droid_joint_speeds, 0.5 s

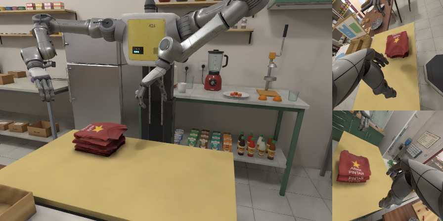R joints 41 92 -66 127 92 -17 -18, 517 -325 228, 12 17 -98, 57 80 21, 84, tips 10 1 134, 25 101 136, 7 101 136, -11 101 131. L joints 93 66 -124 144 33 -39 65, 423 145 233, -11 17 -98, -55 81 21, 85, tips 10 0 134, 25 -101 135, 7 -101 135, -11 -102 132. Torso joints 850. Base. Camera 1248 422 472, -92 -25 -31, -26 96 2

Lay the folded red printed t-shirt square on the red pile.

[0.00, 0.00, 0.00, 0.01, -0.01, 0.00, 0.01, 0.19, 0.000, 0.000, 0.000, 0.000, 0.000, 0.000, 0.000, 0.000, 0.000, 0.000, 0.000, 0.000, 0.01, 0.01, -0.02, 0.01, -0.04, 0.01, 0.04, 0.19, 0.000, 0.000, 0.000, 0.000, 0.000, 0.000, 0.000, 0.000, 0.000, 0.000, 0.000, 0.000, 0.000, 0.000, 0.000, 0.000]
